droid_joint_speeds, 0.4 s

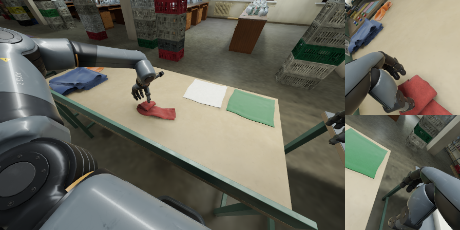R joints 108 108 -102 111 -98 62 -133, 529 -365 1000, 0 0 -100, 94 -33 0, 70, tips 17 4 123, 27 90 125, 6 90 124, -16 90 121. L joints 99 86 -111 97 -105 75 -76, 542 402 869, -2 -8 -100, -31 -95 9, 54, tips 17 -11 124, 27 -82 125, 6 -82 125, -16 -82 121. Torso joints 561. Base. Head 24 48. Camera 122 32 1314, 61 27 -74, 41 -91 0

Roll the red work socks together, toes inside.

[0.00, 0.00, 0.00, 0.00, 0.00, 0.00, 0.00, 0.27, 0.000, 0.000, 0.000, 0.000, 0.000, 0.000, 0.000, 0.000, 0.000, 0.000, 0.000, 0.000, -0.22, 0.04, 0.04, -0.33, 0.47, -0.29, -0.49, 0.44, 0.000, 0.000, 0.000, 0.000, 0.000, 0.000, 0.000, 0.000, 0.000, 0.000, 0.000, 0.000, 0.000, 0.000, 0.000, 0.000, 0.00, 0.00]
